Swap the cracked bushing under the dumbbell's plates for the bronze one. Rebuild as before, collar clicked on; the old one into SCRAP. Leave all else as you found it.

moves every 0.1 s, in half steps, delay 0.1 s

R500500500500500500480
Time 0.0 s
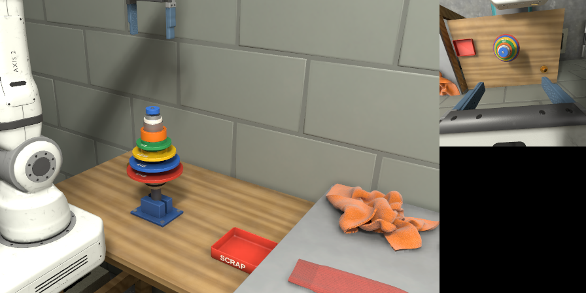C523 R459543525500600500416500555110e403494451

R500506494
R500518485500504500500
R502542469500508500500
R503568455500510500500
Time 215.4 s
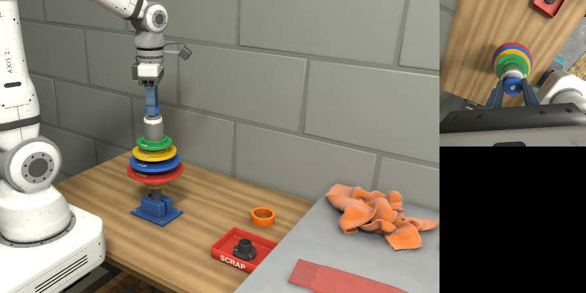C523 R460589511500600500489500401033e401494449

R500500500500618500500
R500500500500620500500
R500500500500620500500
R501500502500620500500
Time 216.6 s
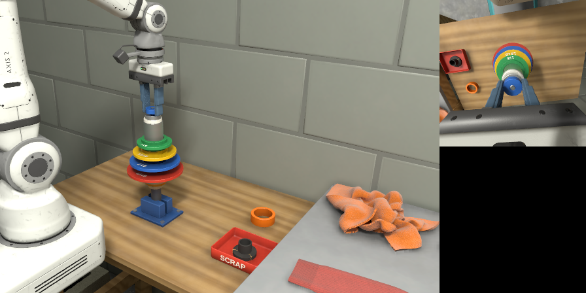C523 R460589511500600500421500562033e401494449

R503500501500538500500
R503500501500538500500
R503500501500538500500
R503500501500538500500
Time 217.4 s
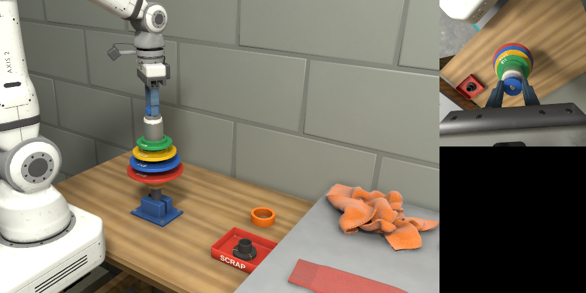C523 R460589511500600500465500593033e401494449

R502500499500538500500
R500500500500538500500
R500500500500538500500
R500500500500538500500
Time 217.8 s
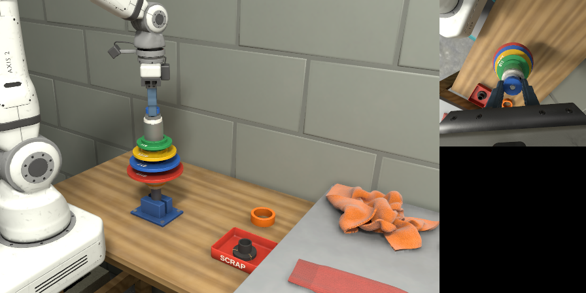C523 R460589511500600500491500600032e401494449

R500500500500538500500
R500500500500540500500
R500500500500540500500
R500500500500538500500
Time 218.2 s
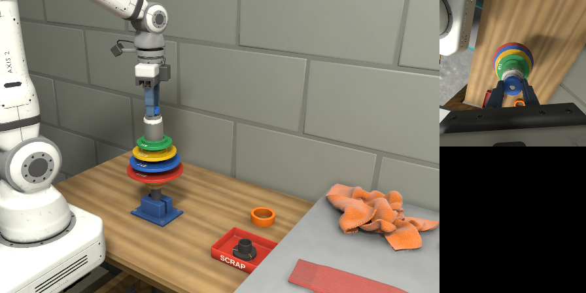C523 R460589511500600500517500598032e401494449

R500500500500538500500
R500498500500538500500
R500498500500540500500
R500498500500540500500
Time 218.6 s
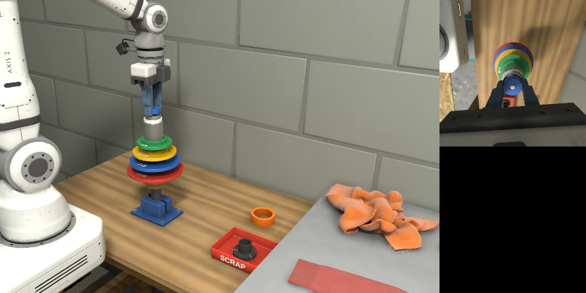C523 R460589511500600500543500590032e401494449

R500498500500540500500
R500498500500540500500
R500498500500538500500
R500498500500530500500
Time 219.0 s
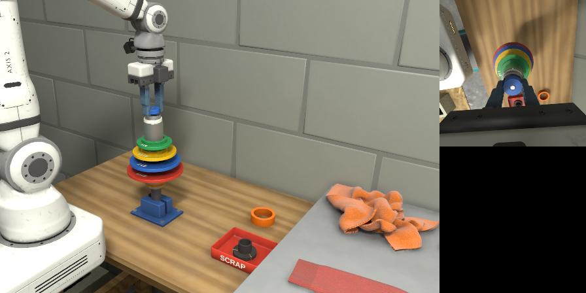C523 R460589511500600500565500576032e401494449

R500500500500492500500
hold
hold
hold
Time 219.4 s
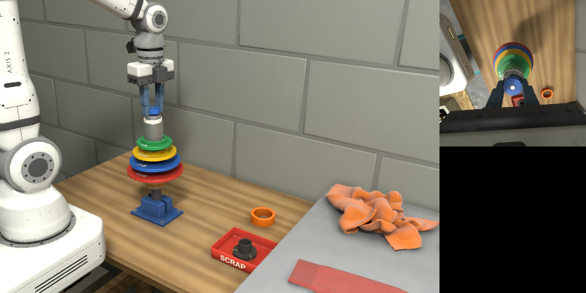C523 R460589511500600500568500573032e401494449

hold
R500500500500498500526
hold
hold
hold
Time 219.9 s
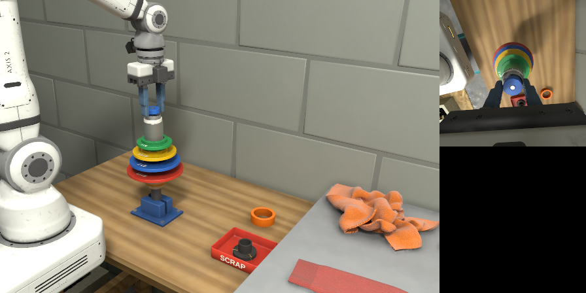C523 R460589511500600500568500574043e401494449

hold
hold
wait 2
R500484500
R500470500
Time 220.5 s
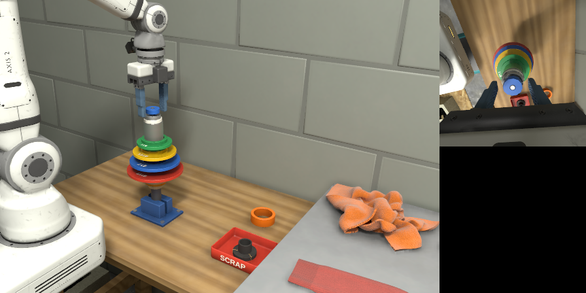C523 R460589511500600500567500574058e401494449

R505466496
R511476489500498500532
R531500476500494500500
R552526463500492500500
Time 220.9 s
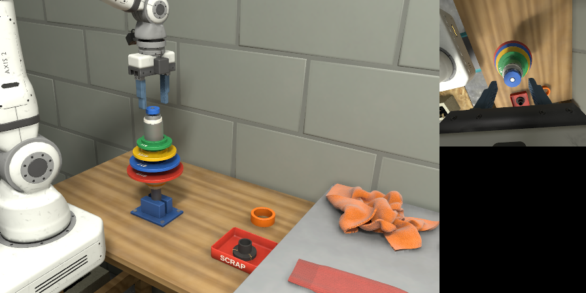C523 R463583509500600500566500575069e399494448

R571550457500490500500
R580562458500488500500
R582570464500488500500
R585572469497488499500
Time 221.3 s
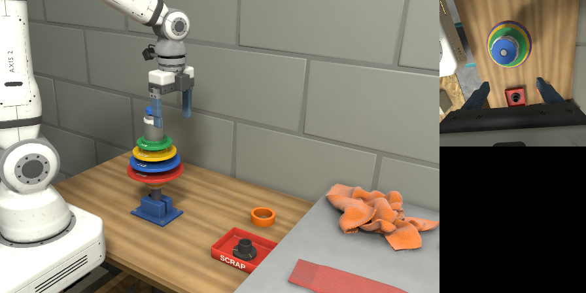C523 R476593502499600501561500579090e405494453

R585574475499488498500
R586576482499486498500
R585578486499486498500
R586578492499486498500
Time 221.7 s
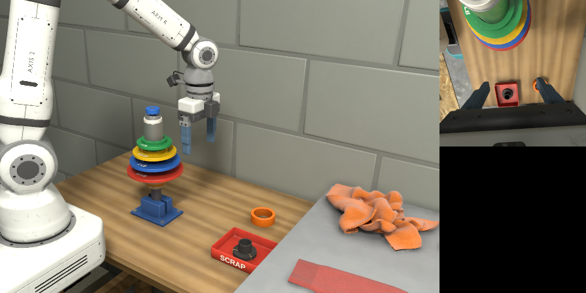C523 R492608497499600500554500584090e422496461

R585578497499488498500
R585580501500488500500
R584580508500488500500
R583580513501488497500
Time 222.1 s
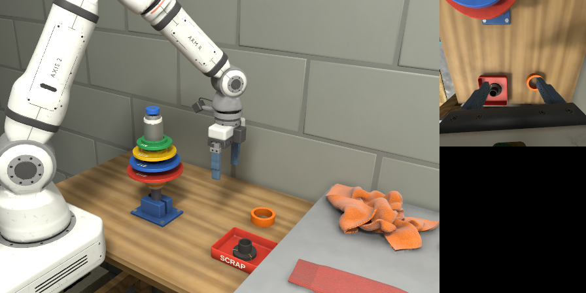C523 R509624497499600500546501589090e442503468

R581580518501488497500
R579580523499488498500
R574580528500488500500
R566576529500488500500
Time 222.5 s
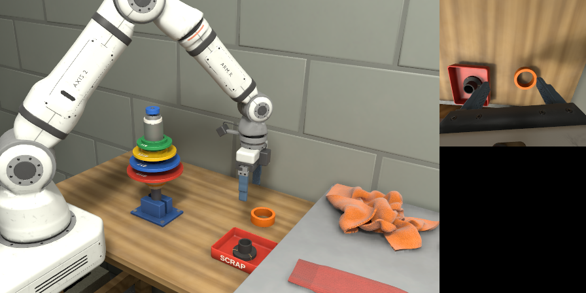C523 R525640500499600500538501592090e461515474

R548560521501490497500
R528542514501494497500
R509520507
hold
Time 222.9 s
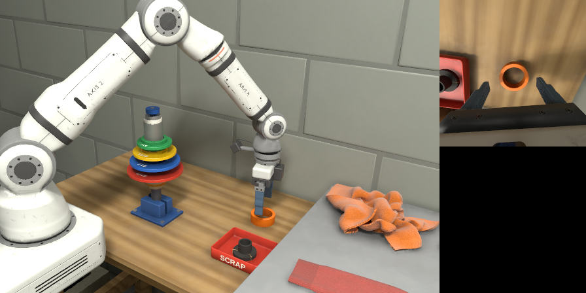C523 R534651504500600500533500594090e472527479

hold
hold
hold
R500514500
R500530500
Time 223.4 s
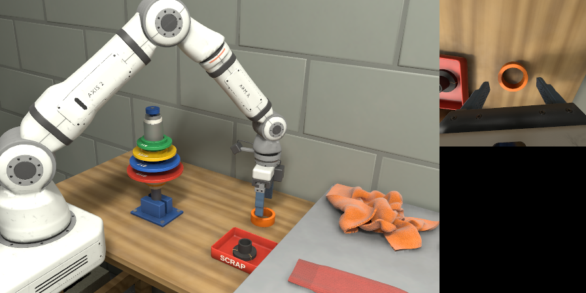C523 R534651504500600500533500594090e472527479

R500542500
R500540500
R500532500
R500520500500500500460
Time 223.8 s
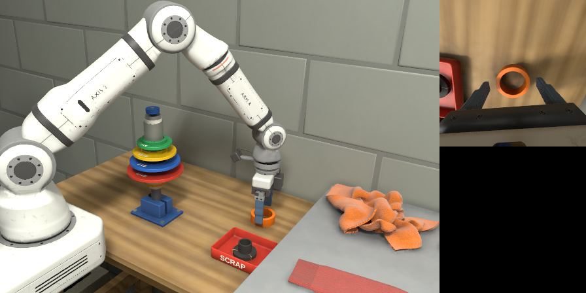C523 R534658504500600500533500594090e475531480

R500510500500500500460
R500504500500500500460
R500500500500500500460
R500500500500500500460
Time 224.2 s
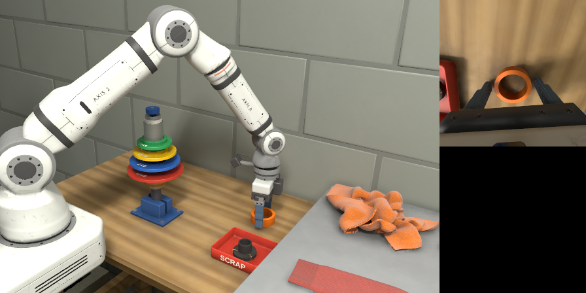C523 R534661505500600500533500594079e477533481

R500500500500500500460
R500500500500500500490
R500500500500500500490
R500500500500500500490
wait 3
R500484500
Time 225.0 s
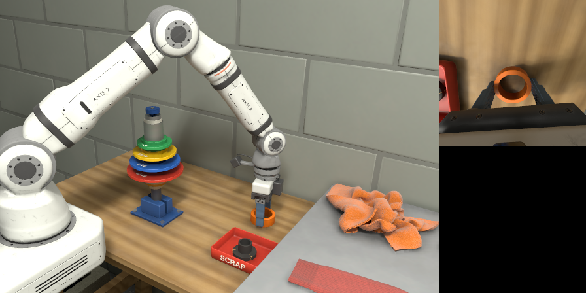C523 R534661505500600500533500594065e477533481

R500464500500498500500
R494432500500488500500
R485410500500478500500
R475394502500472500500
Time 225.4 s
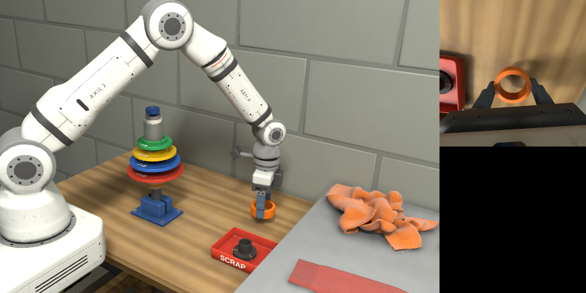C523 R533652505500600500528500596065e474529480

R465390504500470500500
R457394505500468500500
R450396504500468500500
R445400503499468503500
